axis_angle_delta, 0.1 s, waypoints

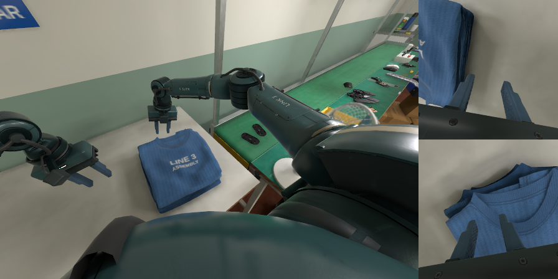R 616 -91 147, 9 21 -97, -15 -96 -22, 36. L 443 144 201, 1 -17 -99, 0 99 -17, 44. Base. Head -30 46. Camera 99 -40 579, 60 -35 -72, -50 -87 0

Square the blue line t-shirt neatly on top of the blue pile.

right position: 0.8 1.5 -1.3; rotation: -0.41 -0.27 0.87 6.9
left position: 0.0 0.0 0.0; rotation: 0.97 0.13 -0.19 0.3
base: 0.0 0.0 0.0
head: 0.5 -0.1
